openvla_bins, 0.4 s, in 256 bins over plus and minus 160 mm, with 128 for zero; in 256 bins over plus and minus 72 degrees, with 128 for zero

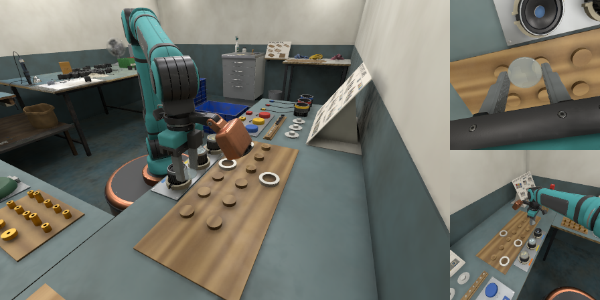R -96 52 530, 2 87 48, 45 -44 78, 46. Camera 391, -2 -87 -49

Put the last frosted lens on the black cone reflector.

107 118 157 128 128 128 85
